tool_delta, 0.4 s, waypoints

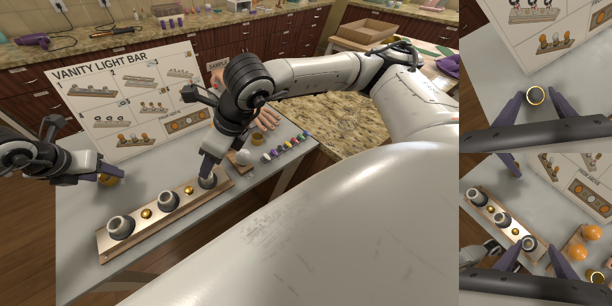R -51 371 259, -30 95 11, 40 2 92, 70. L -381 443 262, -6 93 36, 99 0 16, 70. Base. Head -32 52. Camera 1331, 0 78 62, 100 0 0

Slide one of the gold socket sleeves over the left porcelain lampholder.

R489548480490494532500 L499500502500500501469 B500500500
